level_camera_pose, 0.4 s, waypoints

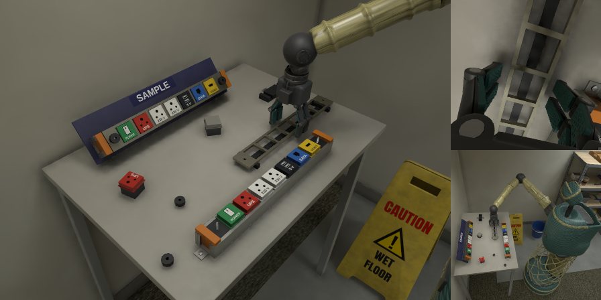R 196 641 869, 0 100 -1, 74 -1 -67, 78. Base. Camera 1523, 1 65 76, 100 -2 0
R549660467500600499574499433078 B500500500

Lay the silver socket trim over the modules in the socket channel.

R549660467500600499574499433053
